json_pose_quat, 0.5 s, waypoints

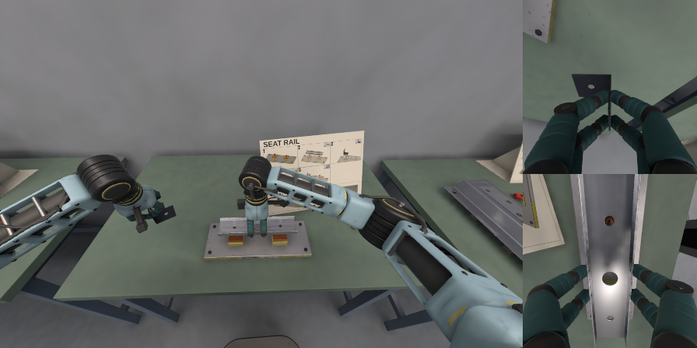R 436 -8 968, 0 0 -100, -100 3 0, 50, tips 18 -33 130, 19 33 131, -19 33 131, -19 -33 131. L 463 311 1037, 34 18 -92, -47 88 0, 0, tips 19 6 131, 19 -6 131, -19 -6 130, -19 6 130. Base. Camera 137 -3 1470, 73 -4 -68, -6 -100 0
{"right": {"position": [0.436, -0.008, 0.968], "rotation": [0.001, 0.698, -0.717, -0.001], "gripper": 0.050, "thumb": [0.018, -0.033, 0.130], "index": [0.019, 0.033, 0.131], "middle": [-0.019, 0.033, 0.131], "ring": [-0.019, -0.033, 0.131]}, "left": {"position": [0.463, 0.311, 1.037], "rotation": [0.192, -0.238, 0.951, 0.049], "gripper": 0.000, "thumb": [0.019, 0.006, 0.131], "index": [0.019, -0.006, 0.131], "middle": [-0.019, -0.006, 0.130], "ring": [-0.019, 0.006, 0.130]}, "base": [0.000, 0.000, 0.000]}

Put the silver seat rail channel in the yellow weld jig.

{"right": {"position": [0.437, -0.009, 0.943], "rotation": [0.002, 0.698, -0.716, -0.002], "gripper": 0.035, "thumb": [0.018, -0.017, 0.127], "index": [0.019, 0.007, 0.124], "middle": [-0.019, 0.008, 0.125], "ring": [-0.019, -0.009, 0.125]}, "left": {"position": [0.463, 0.311, 1.038], "thumb": [0.018, -0.021, 0.114], "index": [0.019, 0.036, 0.089], "middle": [-0.019, 0.034, 0.092], "ring": [-0.019, -0.034, 0.093]}}
